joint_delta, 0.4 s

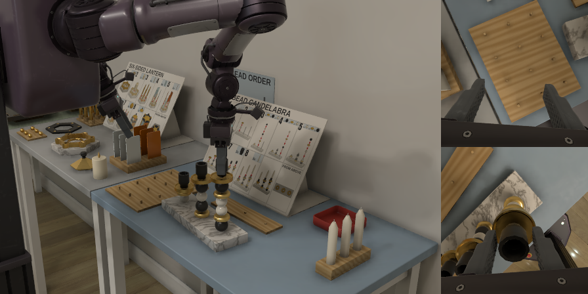R joints 105 44 -126 116 -63 -1 -156, 403 -191 210, 0 0 -100, -70 -71 1, 42. L joints 80 84 -111 130 -38 -23 90, 393 247 198, 38 -23 -90, -51 -86 0, 70. Torso joints 918. Base. Camera -393 -1138 709, 60 72 -34, 77 -64 0

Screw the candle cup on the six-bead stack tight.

R501496497498503502464482 L500499500500500500500500 B500500500
